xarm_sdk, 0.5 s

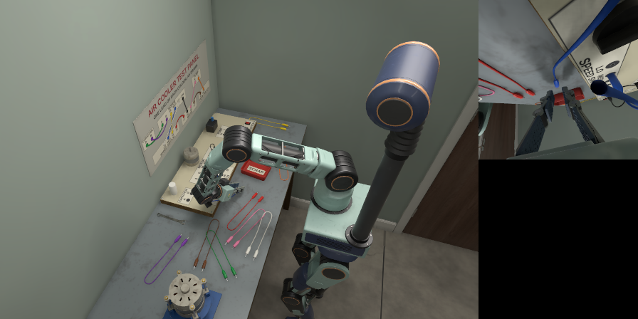R 433 -107 43, -27 -74 -62, 94 -33 -1, 22. Base. Camera 89 813 1245, 24 -65 -72, -95 -32 -2
arm.set_servo_cartesian([433.3, -107.3, 43.1, -179.5, 51.9, 70.9])
arm.set_gripper_position(136)
base.move(0.0, 0.0, 0.0)

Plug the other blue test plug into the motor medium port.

arm.set_servo_cartesian([434.3, -106.0, 23.5, -178.9, 52.0, 65.7])
base.move(0.0, 0.1, 0.0)
